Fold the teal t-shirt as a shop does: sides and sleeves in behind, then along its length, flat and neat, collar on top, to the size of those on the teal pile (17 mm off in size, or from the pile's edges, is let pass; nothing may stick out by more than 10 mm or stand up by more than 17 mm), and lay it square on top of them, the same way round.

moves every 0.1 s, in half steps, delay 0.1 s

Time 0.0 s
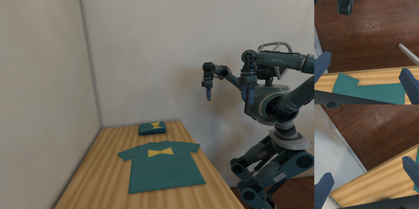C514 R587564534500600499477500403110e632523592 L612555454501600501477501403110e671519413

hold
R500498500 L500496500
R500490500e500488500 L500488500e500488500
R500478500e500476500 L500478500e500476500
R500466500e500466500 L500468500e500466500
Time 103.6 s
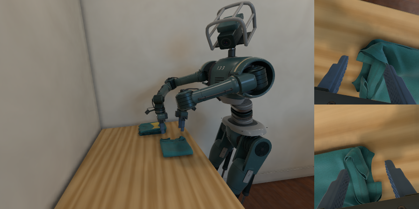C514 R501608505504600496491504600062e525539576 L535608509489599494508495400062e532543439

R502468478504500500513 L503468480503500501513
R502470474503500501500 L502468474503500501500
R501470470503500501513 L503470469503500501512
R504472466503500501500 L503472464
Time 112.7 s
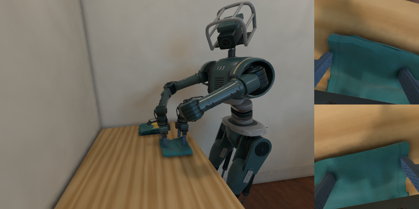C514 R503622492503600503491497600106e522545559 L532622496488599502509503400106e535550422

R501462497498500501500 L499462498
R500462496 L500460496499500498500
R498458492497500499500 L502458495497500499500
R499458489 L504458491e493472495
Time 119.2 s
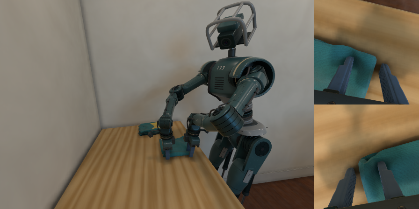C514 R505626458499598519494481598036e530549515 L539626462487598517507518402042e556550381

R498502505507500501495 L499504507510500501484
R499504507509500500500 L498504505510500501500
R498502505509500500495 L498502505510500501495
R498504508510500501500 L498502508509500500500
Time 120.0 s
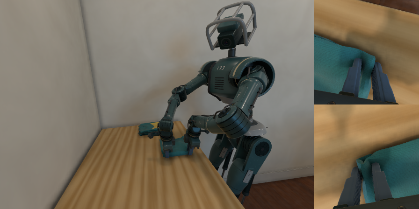C514 R505626460498595530494470595018e533549509 L539626464486594530507531405018e560551378

R498502505504500500494 L499502503504500500494
R497504504503500501494 L499502503504500500494
R499506503502500499495
R499506503
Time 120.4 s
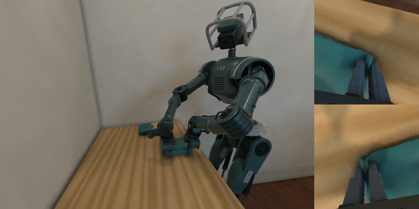C514 R505626461498594534494466594009e534549507 L539625465485593533507534406008e561551377

R499506503500500500500 L500504500
hold
hold
R497498504497502499500 L499494503496502497500
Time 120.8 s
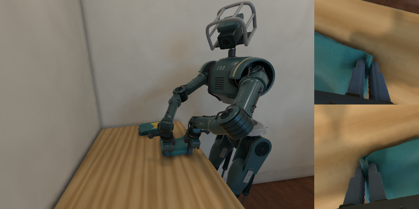C514 R505626461498594534494465594008e534549507 L539625465485593533507535406008e561551377

R498488505496502500500 L499486503493502499500
R499482507493500499500 L498480505493500499500
R498480505493500499500 L498478505493500499500
R498476505493500499500 L501476506493500499500
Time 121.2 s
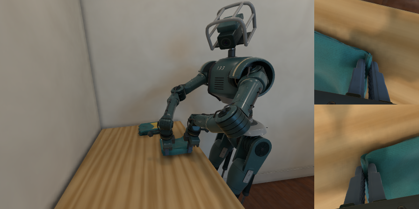C514 R505623462498595532494468595007e531547511 L539623465486594530507531405007e559550378

R498474505493500499500 L499476507495500498500
R499474507493500499500 L499474507495500498500
R499474507493500499500 L499472507493500499500
R498472508493500499500 L498470508493500499500
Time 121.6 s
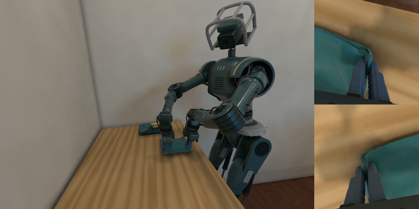C514 R505618463498596526494474596007e527545518 L539618467487596525507526404007e556548380

R498472508493500499500 L499470507493500499500
R499470507493500499500 L499470510493500499500e476482518
R500468509493500499500 L499468510493500499500
R500468512495500498500 L499468510493500499500
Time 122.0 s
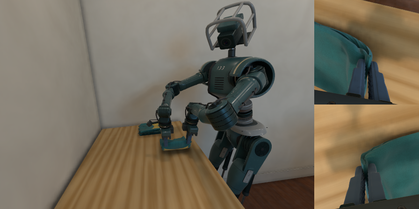C514 R504611465498598521494479598007e524542524 L538611468487597520507521402007e551545384

R499466510493500499500 L500466512493500499500
R499466510494500501500e489478529 L500466512494500501500
R498468513494500501500e489476525 L498466513494500501500
R498466513494500501500 L499464514494500501500
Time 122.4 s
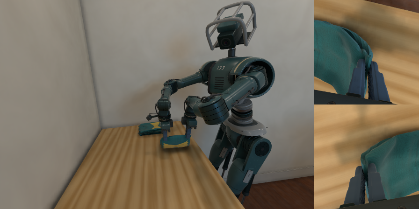C514 R504604467498599516494484599007e521538531 L538604471487598515506516401007e546542388

R498466513494500501500 L499464514494500501500
R499466514494500501500 L501466513494498501500
R499466514494500501500 L501466513494498501500
R498464513494500501500 L498464513494500501500
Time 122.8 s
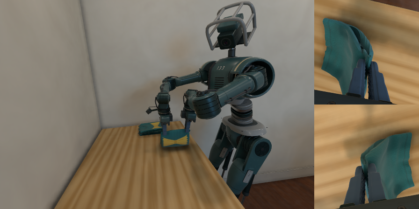C514 R504597470497599511494489599007e519534537 L538596473486598510507511401007e542538393

R498464513496500500500 L498464513494500501500e480470522
R500466512496500500500 L498464513494500501500
R499466510495500503500 L500464512494500501500
R497466511495500503500 L500464512496500500500
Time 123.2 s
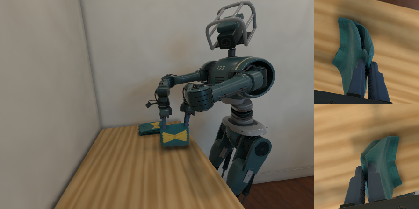C514 R504589472496600507494493600007e518530543 L538589476484599505507506400007e538532399

R497464511494500501500 L500464512497500502500
R497466511494500501500 L497466511495500503500
R499466510 L499466510494500501500
R498468508497500502500 L498466508494500501500
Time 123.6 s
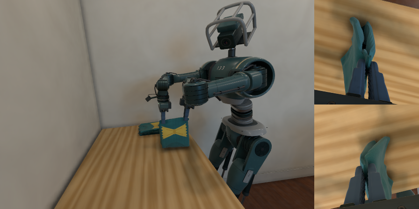C514 R503581475495600502494497600007e518527548 L537581478483599502507503400007e535528403

R497468506497500502500 L498466508
R497468506497500502500 L499468507498500501500
R498470505 L499470507498500501500
R498472505 L498472505
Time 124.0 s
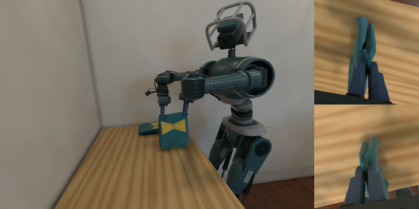C514 R503574476493600500494500600007e518524551 L537574480482598499507500400007e533523407

R497472504499500503500 L499472503499500503500
R497474504 L499472503
R499476503 L499474503
R498478501 L499476503
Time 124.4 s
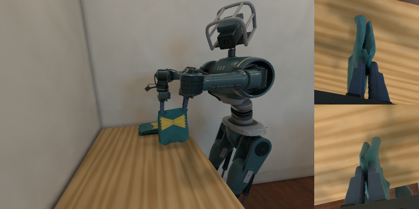C514 R502568477492600499494500600007e518521552 L537568481481598498507499400007e533520409

R498478501 L498478501
R498480501501500502500 L498480501501500502500e503474501
R498484501e501484502 L498484501e503472498
R500490500 L500490500e503482501
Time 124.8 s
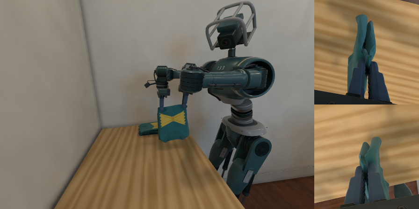C514 R502563478492600499494500600007e518519552 L536563481480598498507499400007e533516409

hold
hold
hold
hold
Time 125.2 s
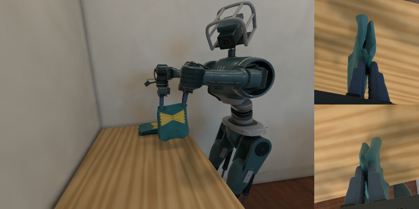C514 R502562478492600500494500600007e518517552 L536562481480598498507499400007e533514409

hold
hold
R498500501498500501500
hold
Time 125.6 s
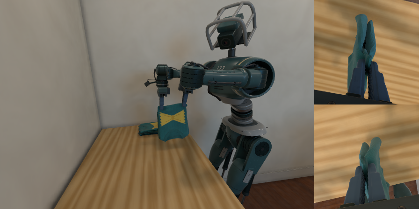C514 R502562478492600500494500600007e518517552 L536562481480598498507499400007e533514409

R500500500
hold
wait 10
B500501498
B500503490
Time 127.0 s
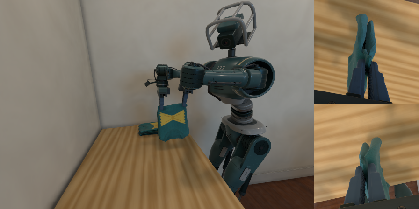C514 R502562478491600499494501600007e518517552 L536562481480598498507500400007e533514409

B499506478
B499510464
B499513452
B499516443
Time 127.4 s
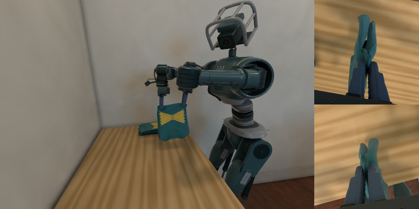C514 R502562482491600499500501600007e523517555 L536562484480598499501499400007e529514411

B499518435
B499520429
B499521425
B498521424
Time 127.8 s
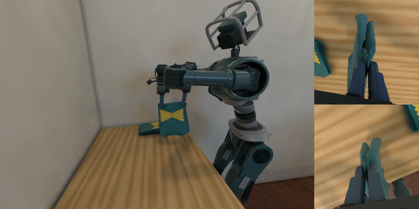C514 R503562496491600501519501598007e537517564 L537562491480598503482499402007e516514422

B498520426
B499519429
B499518436
B499516445
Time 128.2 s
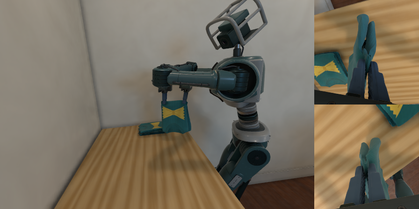C514 R508562512492600503540501592007e557517570 L540562499481598508460499408007e504514436

B499513455
B499509467
B500505479
hold
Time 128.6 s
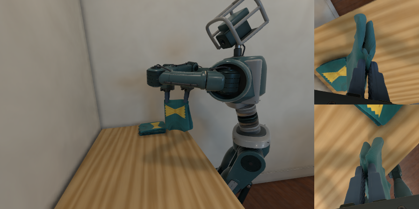C514 R513562521492600504553501585007e569517572 L543562504482598510448499415007e498514446

hold
hold
hold
hold
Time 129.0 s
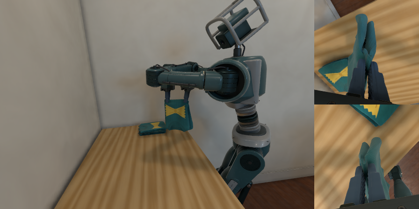C514 R513562522492600504554501584007e570517572 L543562505483598510446499416007e498514448

hold
hold
hold
hold
hold
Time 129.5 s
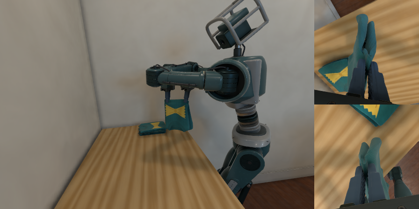C514 R513562522492600504554501584007e570517572 L543562504483598510446499416007e498514448

hold
hold
hold
R493500504498504501500 L492500502499504503500
R486498508497506504500 L484498504497508504500
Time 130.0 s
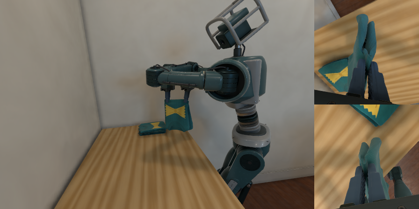C514 R513562522492600504554501584007e570517572 L543562504483598510446499416007e498514448

R483498510496506505500 L480496504496508505500
R482498512496506505500 L478496505494506506500
R480498513494508506500 L477498508494506506500
R479496512495508507500 L477498508494506506500
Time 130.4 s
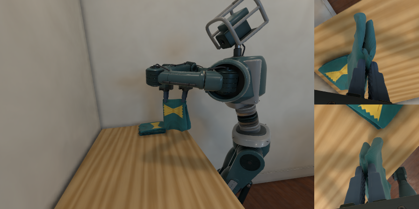C514 R510562524490599502557504582007e571518573 L539561506480598509442495418007e498513447

R477496513495506507500 L474496507495506507500e502486499
R476496514495506507500 L472496507495508507500e503478498
R476498515493508508500 L471496509493508508500e503470498
R476498515493508508500 L471496509493508508500e505474502
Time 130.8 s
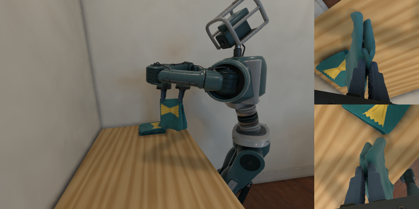C514 R505561527485599498561511578007e572519574 L533561507475597506439489422007e498510447

R475498516493508508500 L469496510493508508500
R473496517493508508500 L466496509493508508500
R471496518493510508500 L466496509493508508500
R471496518493510508500 L467496511493510508500
